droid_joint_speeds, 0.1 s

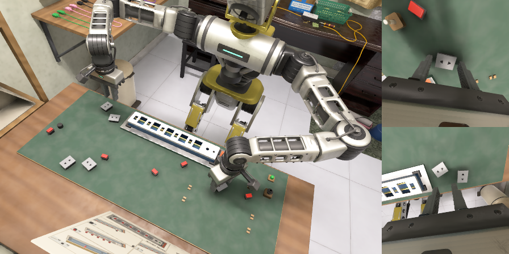R joints 108 73 -104 113 -84 91 -145, 385 -336 122, 0 0 -100, 7 -100 0, 27. L joints 89 40 -98 101 -93 81 -59, 444 160 34, 0 0 -100, 86 -51 0, 55. Torso joints 321. Base. Camera 809 156 728, -59 -22 -78, -47 87 11

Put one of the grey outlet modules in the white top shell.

[0.00, 0.00, 0.00, 0.00, 0.00, 0.00, 0.00, 0.76, 0.00, 0.00, 0.00, 0.00, 0.00, 0.00, 0.00, 0.99, 0.000, 0.000, 0.000, 0.00]
